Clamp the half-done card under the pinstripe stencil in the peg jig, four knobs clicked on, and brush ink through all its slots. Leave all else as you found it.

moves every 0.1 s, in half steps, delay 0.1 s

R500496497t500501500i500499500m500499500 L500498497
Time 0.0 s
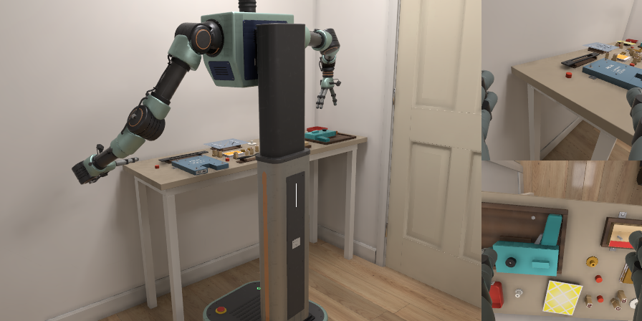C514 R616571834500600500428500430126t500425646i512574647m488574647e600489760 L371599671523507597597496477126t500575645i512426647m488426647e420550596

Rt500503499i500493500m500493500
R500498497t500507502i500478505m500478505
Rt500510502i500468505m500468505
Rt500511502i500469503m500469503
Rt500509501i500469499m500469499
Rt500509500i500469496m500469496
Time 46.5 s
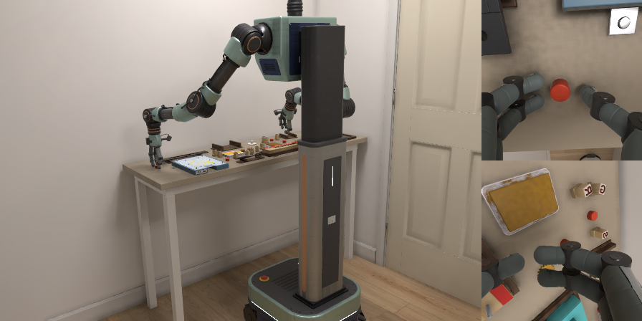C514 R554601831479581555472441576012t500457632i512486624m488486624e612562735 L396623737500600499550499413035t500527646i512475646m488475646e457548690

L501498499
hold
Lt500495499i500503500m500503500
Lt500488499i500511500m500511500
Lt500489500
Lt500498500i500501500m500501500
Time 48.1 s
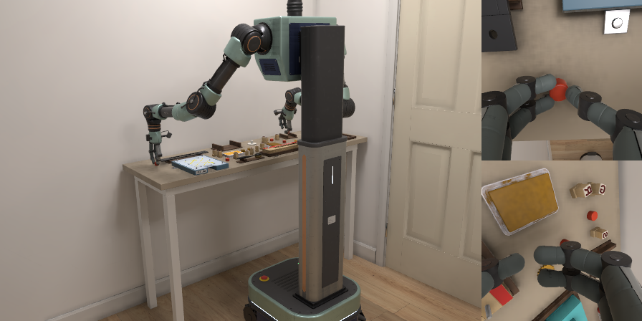C514 R554601831479581555472441576012t500457632i512486624m488486624e612562735 L396618737497600501550502414002t500508642i512489645m488489645e458549686

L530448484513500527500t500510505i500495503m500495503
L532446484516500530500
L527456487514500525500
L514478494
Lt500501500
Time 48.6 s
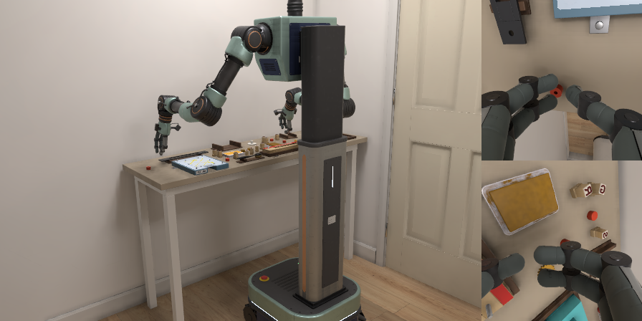C514 R554601831479581555472441576012t500457632i512486624m488486624e612562735 L402605734474596512547524415009t500513645i512488646m488488646e465551663

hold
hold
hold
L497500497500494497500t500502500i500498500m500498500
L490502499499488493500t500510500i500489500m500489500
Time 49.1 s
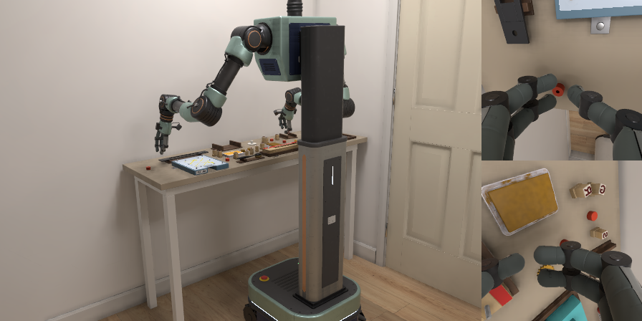C514 R554601831479581555472441576012t500457632i512486624m488486624e612562735 L402604734474596513547524415010t500514645i512487646m488487647e465551662

L483506500499482490500t500512500i500488500m500488500
L476510502497478489500t500509500
L470514499496472484500
L469514497496470482500
L467512499497468483500
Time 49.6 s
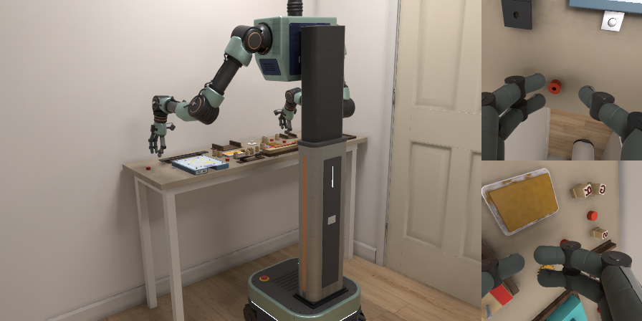C514 R554601831479581555472441576012t500457632i512486624m488486624e612562735 L397607734482598507564517425033t500526645i512476646m488476647e461550671

L467512499497470483500
L473512499497474486500
L476510499497476486500
L484506499499482490500
L490502499497488494500
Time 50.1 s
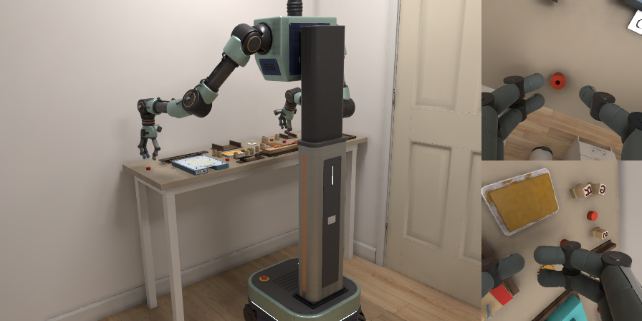C514 R554601831479581555472441576012t500457632i512486624m488486624e612562735 L388612733497600501583503445034t500526645i512475646m488475647e453545685

L496500499499494499500
L501498499
hold
L501496499500500500500
hold
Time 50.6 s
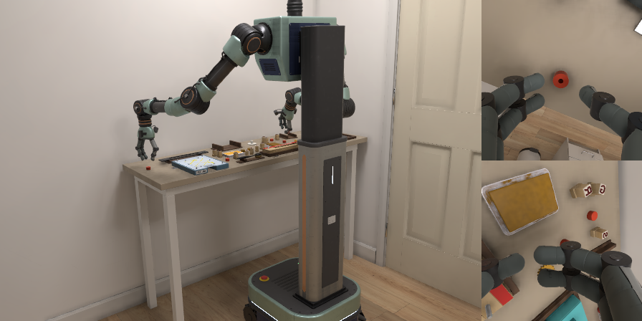C514 R554601831479581555472441576012t500457632i512486624m488486624e612562735 L387612733500600500586500450034t500526645i512475646m488475647e452543687

hold
L503508500
L503520500
L503524500
L503524500
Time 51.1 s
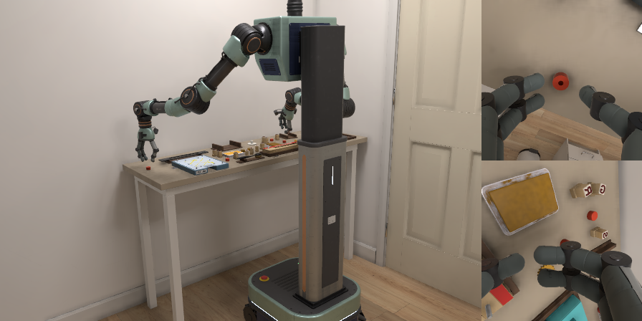C514 R554601831479581555472441576012t500457632i512486624m488486624e612562735 L387615733500600500586500450034t500526645i512475646m488475647e452543689

L503524500
L503524500
L503522500
L503518500
L503510500
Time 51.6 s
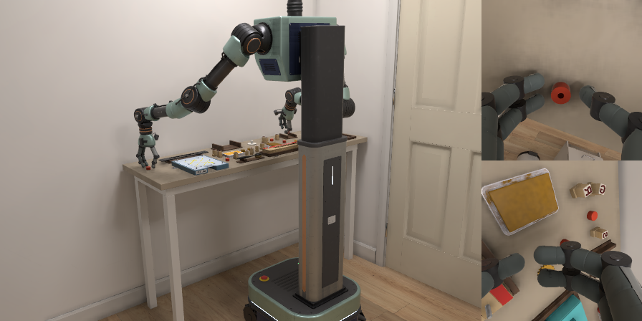C514 R554601831479581555472441576012t500457632i512486624m488486624e612562735 L387622733500600500586500450034t500526645i512475646m488475647e452543692

hold
hold
Lt500496500i500504500m500504500
Lt500492500i500507500m500507500
Lt500496499i500502499m500503499
Lt500493498i500505499m500506499
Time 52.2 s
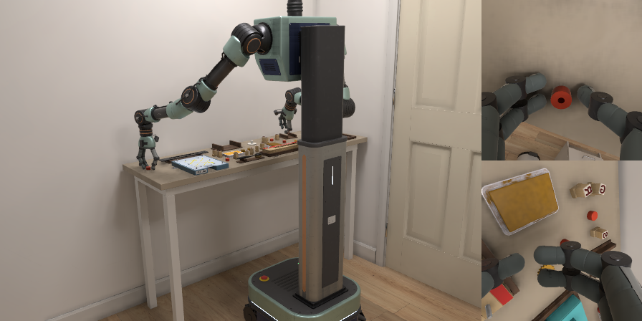C514 R554601831479581555472441576012t500457632i512486624m488486624e612562735 L387623734500600500586500450028t500523645i512478646m488478647e452542693

Lt500492497i500507498m500507498
hold
Lt500501502i500500501m500500501
Lt500504502i500496502m500498501
Lt500501501i500499501m500501500
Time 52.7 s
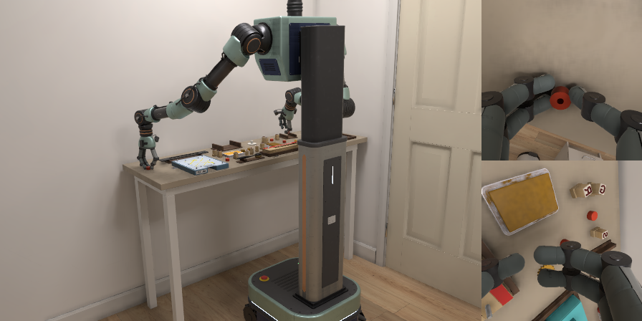C514 R554601831479581555472441576012t500457632i512486624m488486624e612562735 L387624734500600500586500450015t500516644i512485645m488483646e452542693

L501492499t500495498i500504499m500505499
L501488499501500499500t500492497i500506498m500506498
L501490496511492494500
L501492496521484490500i500503499m500506498
L503490494527482487500t500496499m500507498
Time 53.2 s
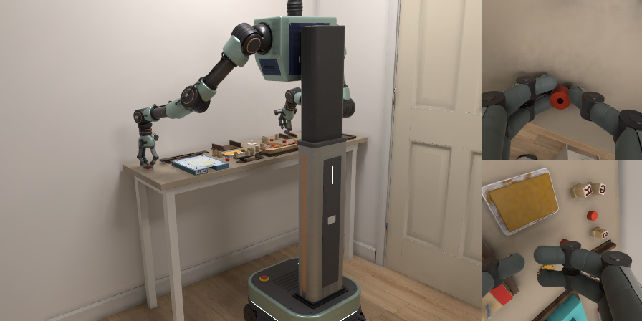C514 R554601831479581555472441576012t500457632i512486624m488486624e612562735 L387622734502600503588500452012t500514644i512487645m488484646e451542691

L507488493527482487500
L511490494528482489500i500501500
L513490496530482490500t500495499m500507498
L514492494528482491500i500501500
L517494494528480491500
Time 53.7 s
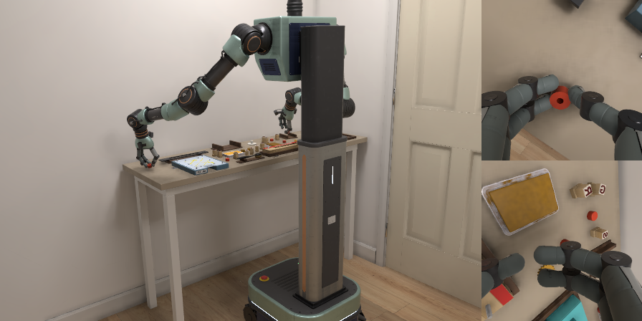C514 R554601831479581555472441576012t500457632i512486624m488486624e612562735 L389620733510595530595500468011t500514644i512489644m488484646e450542679

L518494496530482493500t500495498i500501500m500508497
L518494496530482493500
L521496496530482493500
L521498496530482496500
L521498496531482497500
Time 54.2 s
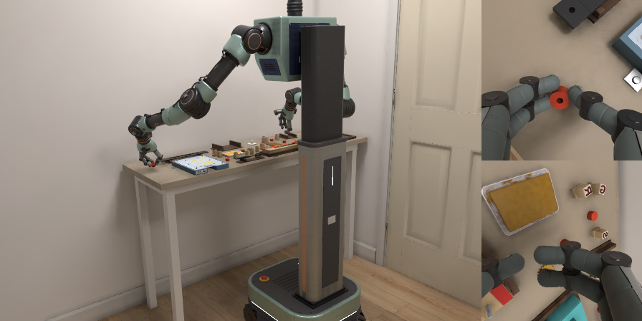C514 R554601831479581555472441576012t500457632i512486624m488486624e612562735 L393619732509582556599500485010t500514644i512490644m488484646e454543664

L521498496530482498500
L521500496531482500500
L521502496531482500500
L518504496531480500500
L517504497530480501500
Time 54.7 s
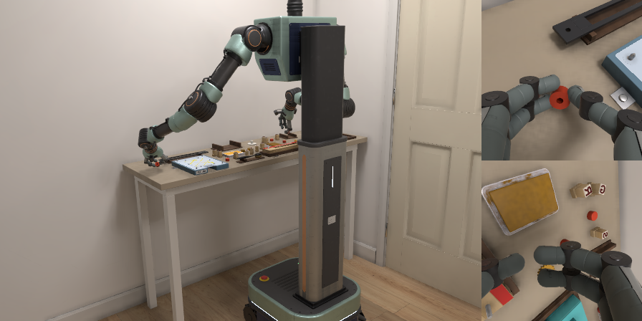C514 R554601831479581555472441576012t500457632i512486624m488486624e612562735 L398619732498563578600500503010t500514644i512490644m488484646e461545653

L516506496530482504500
L516506496531482505500
L511510497531482505500
L507510499528482506500
L506506500516488504500
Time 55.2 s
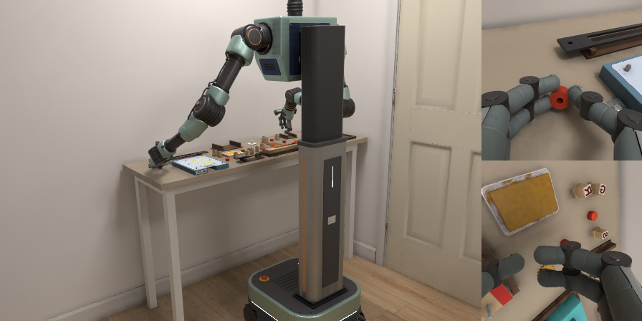C514 R554601831479581555472441576012t500457632i512486624m488486624e612562735 L401621731481538590598500521010t500514644i512490644m488484646e469550652

L503500500504496501500
hold
hold
Lt500496499m500507498
Lt500499500m500502500
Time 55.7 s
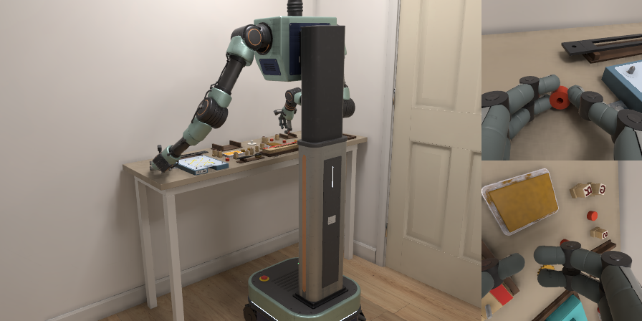C514 R554601831479581555472441576012t500457632i512486624m488486624e612562735 L401622731475531592597500526010t500514644i512490644m488484646e471551654

Lt500501500i500499500m500499500
Lt500502500i500498500m500498500
Lt500503499i500496500m500497499
Lt500504500i500495501m500496500
Lt500508500i500489501m500493500
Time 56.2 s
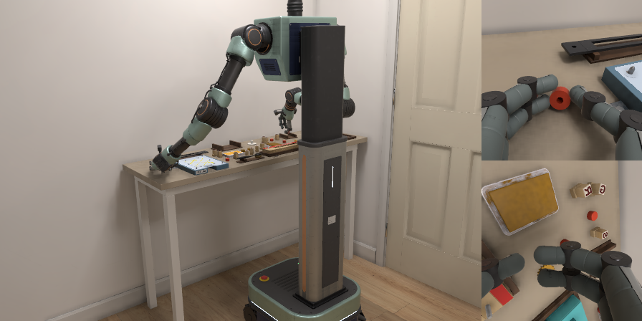C514 R554601831479581555472441576012t500457632i512486624m488486624e612562735 L401622731476531592597500526016t500517644i512487644m488481646e471551654

Lt500508501i500490502
Li500492501
Li500495501
hold
Lt500501500
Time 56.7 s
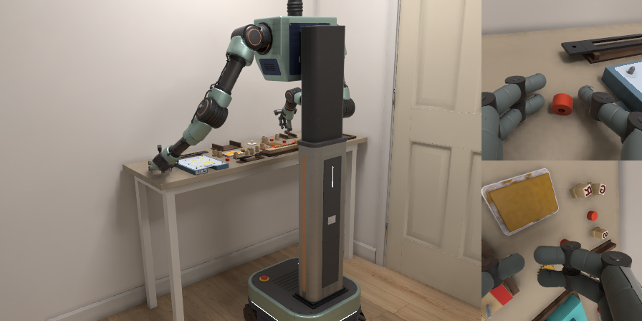C514 R554601831479581555472441576012t500457632i512486624m488486624e612562735 L401622731476531592597500526033t500525645i512476646m488475646e471551654

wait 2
L501486496
L503474494
L501468496499504501500
L499468499497510503500
L494462503493516504500
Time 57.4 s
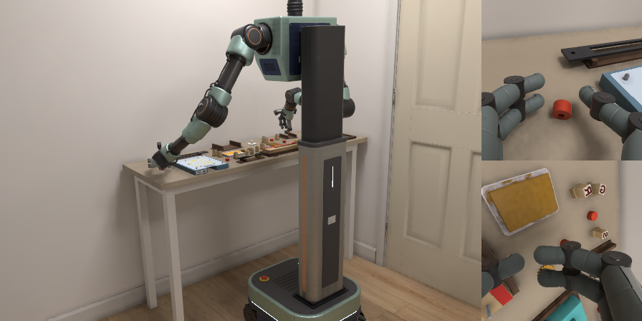C514 R554601831479581555472441576012t500457632i512486624m488486624e612562735 L401618730476532592597500525034t500526645i512475646m488475646e471549650

L492458509490522504500
L489454511487528504500
L486452511483530506500
L487456510479528504500
L492464509476524502500
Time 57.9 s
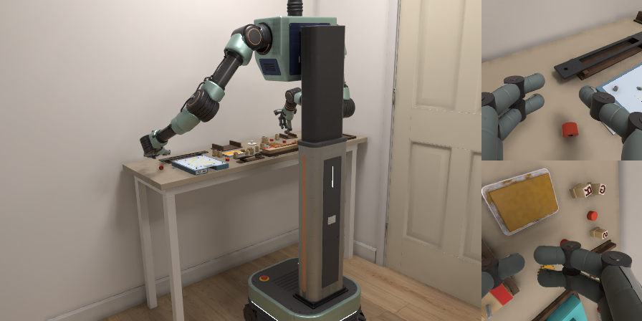C514 R554601831479581555472441576012t500457632i512486624m488486624e612562735 L398607732495541591600506503034t500526645i512475646m488475646e462543647

L493472507473522502500
L494480506470520504500
L497484506469516503500
L500488506469514503500
L501494504467512504500
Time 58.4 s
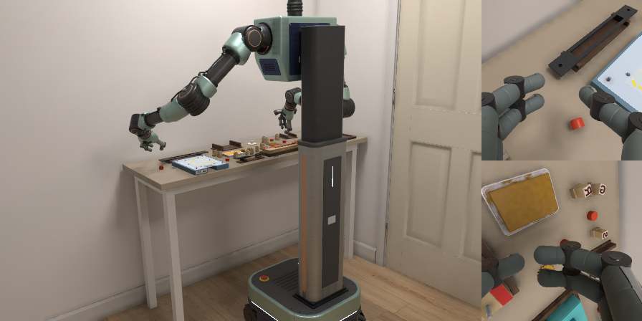C514 R554601831479581555472441576012t500457632i512486624m488486624e612562735 L396601734511564576598505481034t500526645i512475646m488475646e454537650

L503496503466510506500
L503498503466508506500
L504500501466504506500
L506502503465502507500
L507504501465502507500
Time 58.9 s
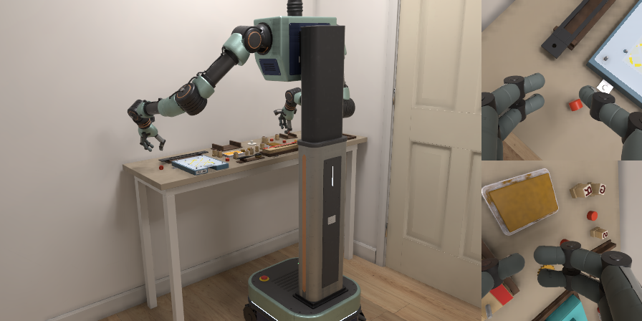C514 R554601831479581555472441576012t500457632i512486624m488486624e612562735 L396602734513585552596502472034t500526645i512475646m488475646e451538657

L508508500466500509500
L510514499465496510500
L514522497465494510500
L517528497466492509500
L518532496472492509500
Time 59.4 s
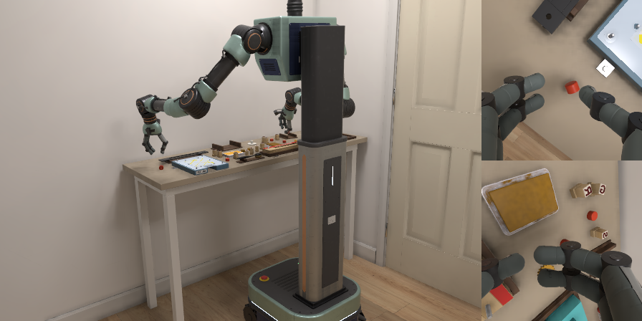C514 R554601831479581555472441576012t500457632i512486624m488486624e612562735 L398606734506598521596500474034t500526645i512475646m488475646e454544668

L520534494476492507500
L517526494482492504500
L513518496486494503500
hold
L503500500499500501500
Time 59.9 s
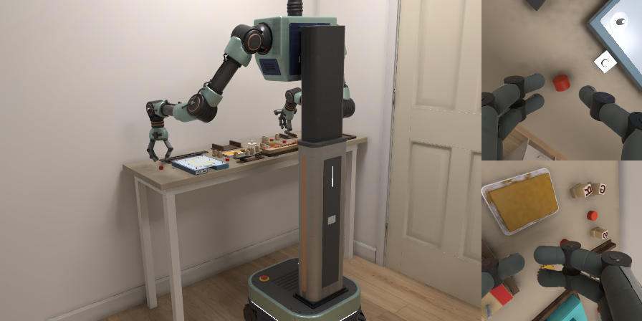C514 R554601831479581555472441576012t500457632i512486624m488486624e612562735 L402614732500600501598500481034t500526645i512475646m488475646e460550677

L501498499
hold
hold
L501506499
L501514499
L501518501
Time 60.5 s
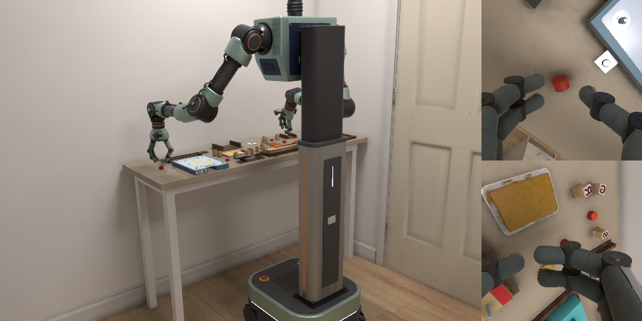C514 R554601831479581555472441576012t500457632i512486624m488486624e612562735 L402615732500600500598500481034t500526645i512475646m488475646e460550678

L501518501
L503520500
L501518499
L501516499
L501514499
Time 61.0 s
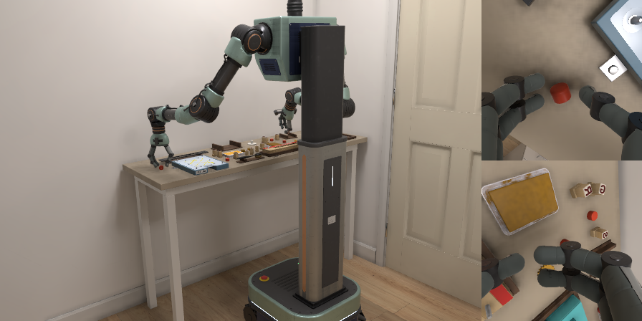C514 R554601831479581555472441576012t500457632i512486624m488486624e612562735 L402621732500600500598500481034t500526645i512475646m488475646e461551680

L501508499
hold
hold
Lt500496500i500504500m500504500
Lt500490500i500510500m500511500
Lt500497500i500502500m500502500
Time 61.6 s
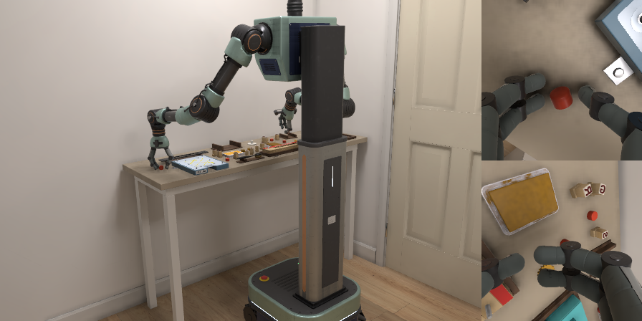C514 R554601831479581555472441576012t500457632i512486624m488486624e612562735 L402623732500600500598500481030t500524645i512477646m488477646e461551681

Lt500494498i500505499m500505499
Lt500491497i500507498m500506498
hold
Lt500502502i500499501m500500501
Lt500503501i500498501m500501500
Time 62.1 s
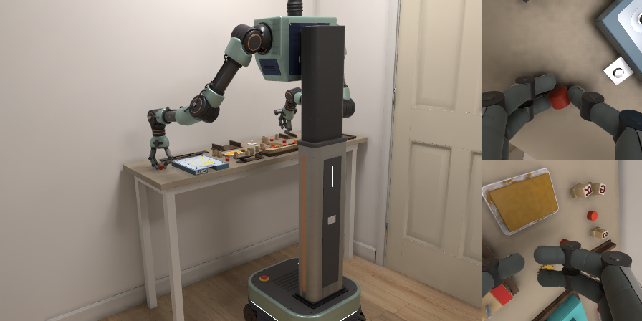C514 R554601831479581555472441576012t500457632i512486624m488486624e612562735 L402623732500600500598500481013t500514643i512487645m488483646e461551681

Lt500499500i500501500m500504499
Lt500493497i500505498m500506498
Lt500493498
Lm500506498
Li500502500
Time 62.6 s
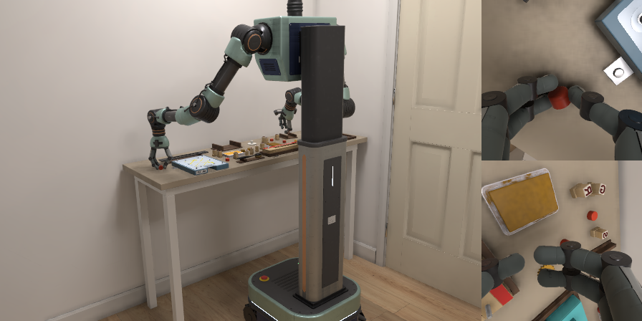C514 R554601831479581555472441576012t500457632i512486624m488486624e612562735 L402624732500600500598500481011t500514644i512489644m488484646e461551681

Lm500507498
hold
L503492500i500501500
L503488500503500500500
L501488499514498497500
L501490496525496494500
